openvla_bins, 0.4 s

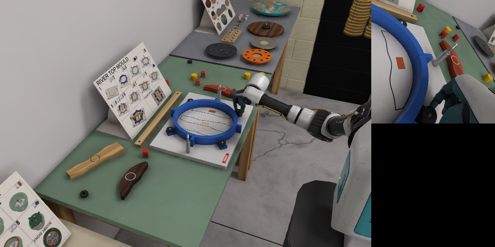R 247 -62 1573, 1 79 61, -38 -56 74, 18, tips 16 24 125, 15 68 126, 7 45 69, -10 41 63, -21 40 56. Base. Camera 970, -1 -79 -61

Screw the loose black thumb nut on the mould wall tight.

128 128 128 128 128 128 18 114 136 128 143 121 128 128 128 128 128 128 128 128 128 128 128 128 128
